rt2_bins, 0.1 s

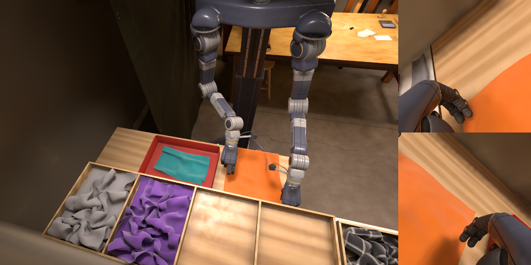R 423 -10 61, 2 0 -100, 100 4 2, 60, tips 15 9 125, 24 84 125, 7 85 125, -10 40 66, -21 39 60. L 542 256 16, 2 0 -100, -100 -1 -2, 29, tips 16 -25 124, 23 -69 125, 6 -69 126, -10 -40 67, -22 -39 59. Base. Camera 925 16 1017, -57 -21 -80, -26 96 -7

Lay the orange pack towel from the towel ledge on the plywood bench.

0 128 128 128 128 128 128 95 128 128 128 128 128 128 128 128 128 128 128 128 128 128 128 129 130 128 128 129 125 178 128 128 128 128 128 128 128 128 128 128 128 128 128 128 128 128 128 128
